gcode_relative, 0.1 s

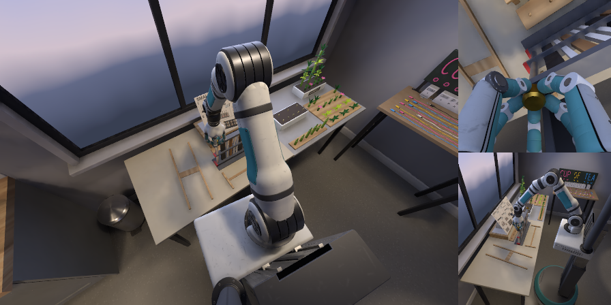R 566 -10 254, -1 0 -100, -96 -27 1, 25, tips 0 -20 146, 19 -6 145, 11 16 146, -13 17 147, -20 -7 146. Base. Camera 8 159 1015, 50 -23 -83, -41 -91 0

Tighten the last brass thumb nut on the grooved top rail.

G91 G1 X-0.5 Y0.2 Z-0.2 A0.0 B0.1 C-0.8 S26.3
